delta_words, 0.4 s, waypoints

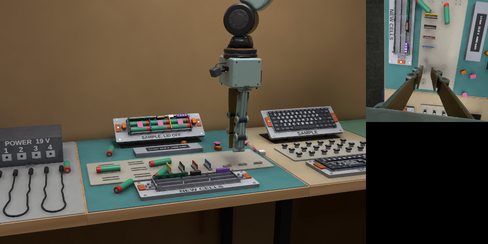R 152 347 1176, -1 100 -1, -24 1 97, 29. Base. Camera 421, 0 24 97, 100 0 0

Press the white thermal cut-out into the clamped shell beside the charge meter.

R right 108 down 18 away 114 cw 3 tipright 1 B500500500
